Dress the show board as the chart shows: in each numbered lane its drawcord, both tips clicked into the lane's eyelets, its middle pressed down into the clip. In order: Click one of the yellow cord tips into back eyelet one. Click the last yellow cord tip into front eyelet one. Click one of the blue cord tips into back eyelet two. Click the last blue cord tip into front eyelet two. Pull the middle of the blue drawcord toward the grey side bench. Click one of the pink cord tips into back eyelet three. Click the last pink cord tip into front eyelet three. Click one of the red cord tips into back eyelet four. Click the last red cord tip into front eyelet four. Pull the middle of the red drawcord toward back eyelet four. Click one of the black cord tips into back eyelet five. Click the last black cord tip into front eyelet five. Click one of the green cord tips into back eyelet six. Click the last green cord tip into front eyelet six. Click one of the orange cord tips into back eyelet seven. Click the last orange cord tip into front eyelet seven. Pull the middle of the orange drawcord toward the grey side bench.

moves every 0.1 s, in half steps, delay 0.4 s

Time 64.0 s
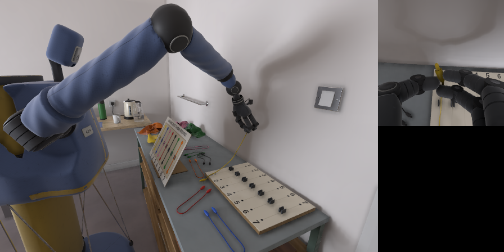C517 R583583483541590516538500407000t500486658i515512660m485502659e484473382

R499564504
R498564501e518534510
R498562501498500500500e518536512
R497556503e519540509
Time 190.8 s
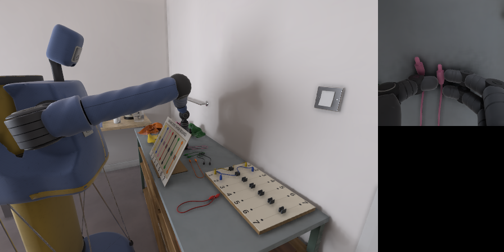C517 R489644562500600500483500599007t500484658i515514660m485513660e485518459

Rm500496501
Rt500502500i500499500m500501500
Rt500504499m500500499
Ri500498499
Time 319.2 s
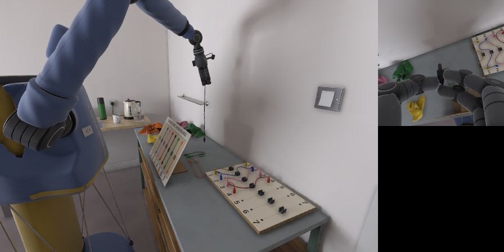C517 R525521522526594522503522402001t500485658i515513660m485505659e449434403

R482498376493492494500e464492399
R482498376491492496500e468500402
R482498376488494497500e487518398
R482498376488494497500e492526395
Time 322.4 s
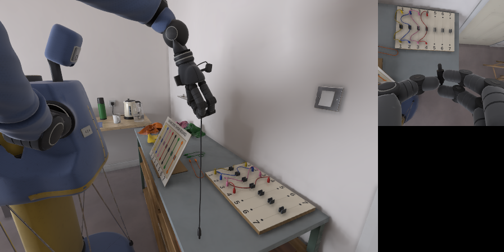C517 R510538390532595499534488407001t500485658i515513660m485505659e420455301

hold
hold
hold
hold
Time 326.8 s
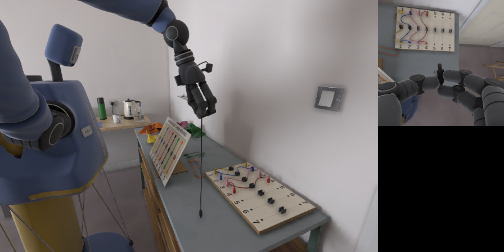C517 R510538390532595499534488407001t500485658i515513660m485505659e421455301

R500498502
R513500507
R531504516502500500500
R554508525504498501500
R573512530504498501500e549504528
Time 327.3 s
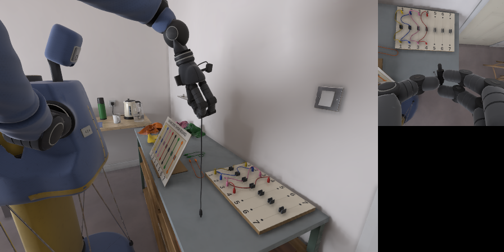C517 R510538390532595499534488407001t500485658i515513660m485505659e421455301

R586518535504498501500e557504538
R594524539504498501500e564510542
R594536539506498499500e570520541
R592546538506498499500e571526538
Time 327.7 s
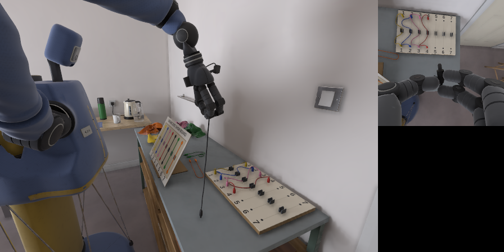C517 R519540394531595501535490407001t500485658i515513660m485505659e426455305

R584558534504498501500e571532538
R578568533504500501500e572538536
R575572532506500501500e570540535
R573572532506498501500
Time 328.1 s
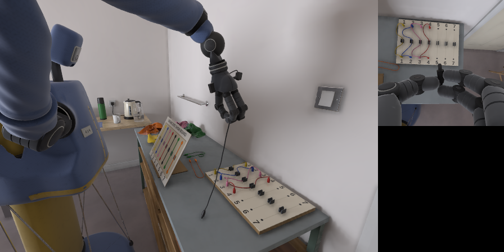C517 R539547402529596504536493407001t500485658i515513660m485505659e439456315

R567570528504498501500
R561564527504498501500
R548548522e551550520
R534532514502500500500e542552506
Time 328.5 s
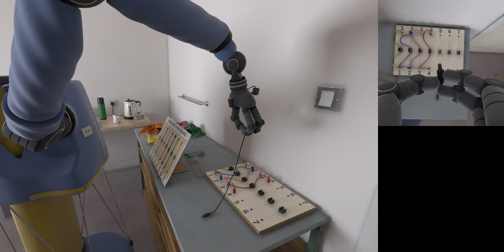C517 R556562408526596507537497407001t500485658i515513660m485505659e454461324

R515516508e527538498
hold
hold
hold
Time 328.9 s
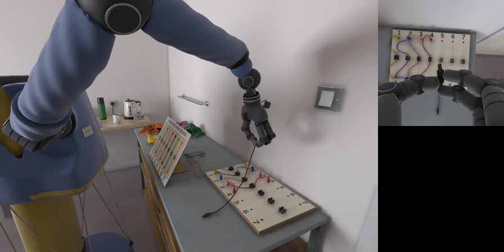C517 R568574413524597509538499407001t500485658i515513660m485505659e466470332

hold
hold
hold
hold
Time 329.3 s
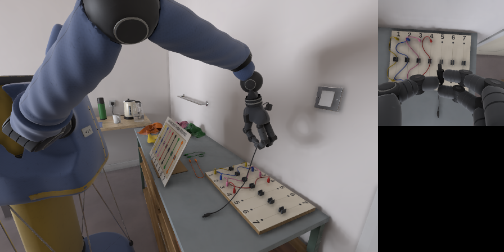C517 R569576414524597510538500407001t500485658i515513660m485505659e469474332

hold
hold
hold
hold
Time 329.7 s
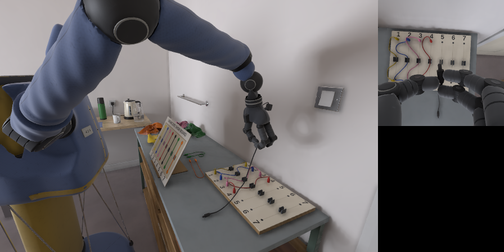C517 R570576414524597510538500407001t500485658i515513660m485505659e469474332

hold
hold
hold
hold
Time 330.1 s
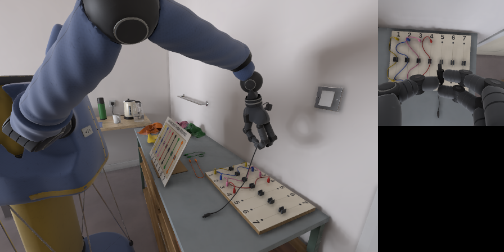C517 R570576414524597510538500407001t500485658i515513660m485505659e469474331

R518506510501500496500
R540516520502500492500
R563528527504500491500
R577532533505500487500
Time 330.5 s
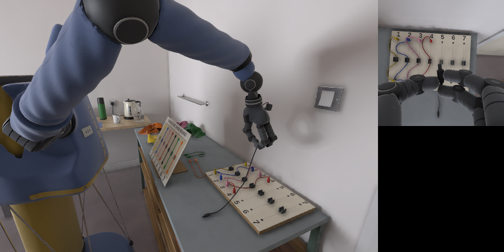C517 R570576414524597510538500407001t500485658i515513660m485505659e469474331

R584536536506500485500
R586536537506500483500
R584534536506500483500
R580534534506500483500
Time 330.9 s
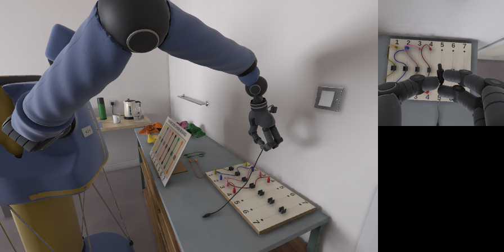C517 R580580418528595512538500407001t500485658i515513660m485505659e473477335

R571536531506500485500
R559542526505500487500e531544526
R541550518
R524560512501500494500
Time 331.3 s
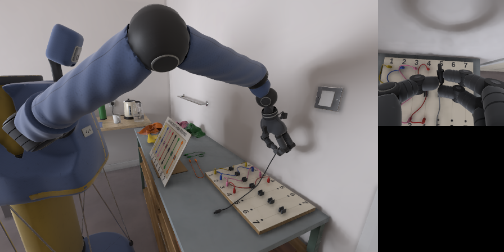C517 R598588426537591515538500407001t500485658i515513660m485505659e481486342

R509566504
R501564502
R498552501
R498536501
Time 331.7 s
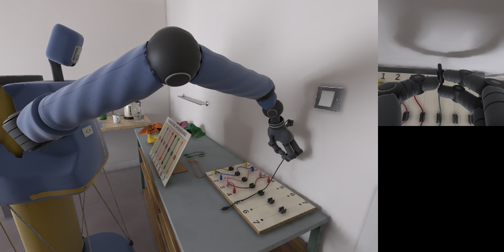C517 R610599431543589518538500408001t500485658i515513660m485505659e487493349

R496518501
hold
hold
hold
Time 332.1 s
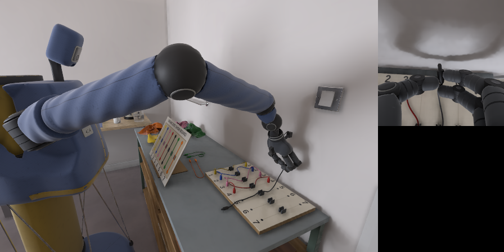C517 R611612431543588518538500408001t500485658i515513660m485505659e491501349

hold
hold
R500484502
R497470503
R497454505
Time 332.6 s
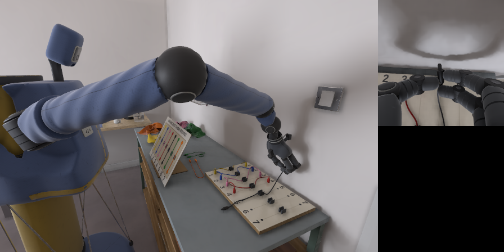C517 R610613431544588518538500408001t500485658i515513660m485505659e491503349

R497448505500500498500
R496448509
R493454513
R494464517
R492476515
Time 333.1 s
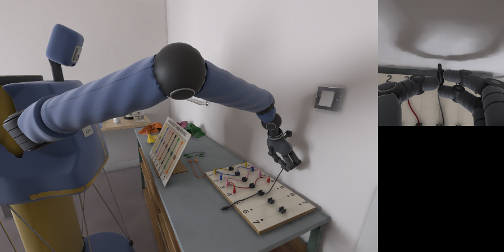C517 R610608431544588518538500408001t500485658i515513660m485505659e490500349

R496486509
R497492503
hold
hold
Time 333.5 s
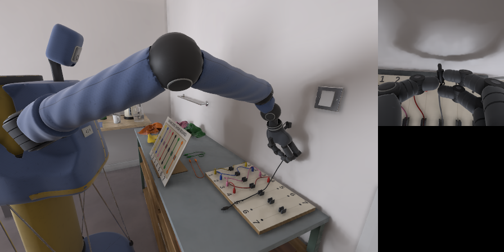C517 R610599433545588519538500408001t500485658i515513660m485505659e489496349

hold
hold
R497494503
hold
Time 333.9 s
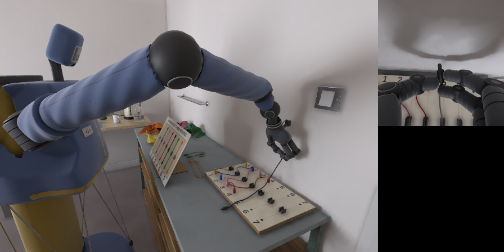C517 R609598434544588518538500408001t500485658i515513660m485505659e488495350

hold
hold
hold
hold
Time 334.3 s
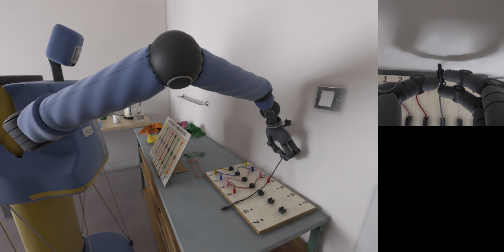C517 R609598434544588518538500408001t500485658i515513660m485505659e488495350

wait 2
R497510503
R497524503
R497536503
R497540503
R497540503e512524509
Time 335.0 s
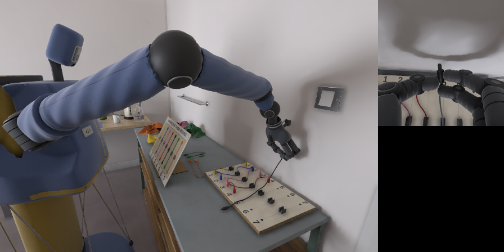C517 R609598435544588518538500408001t500485658i515513660m485505659e488495350

R497538503500500502500
R497532503
R498526501
R498512501
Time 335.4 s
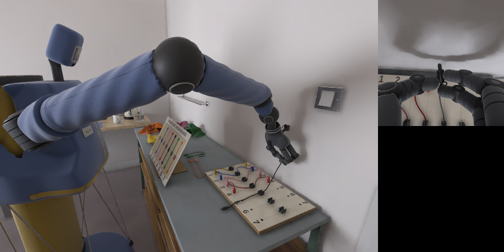C517 R609605435544588518538500408001t500485658i515513660m485505659e490499350

hold
hold
hold
hold
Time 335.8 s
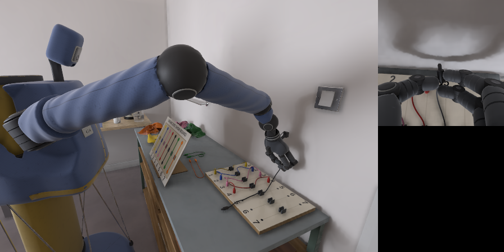C517 R609613435543588518538500408001t500485658i515513660m485505659e491502351

hold
hold
hold
hold
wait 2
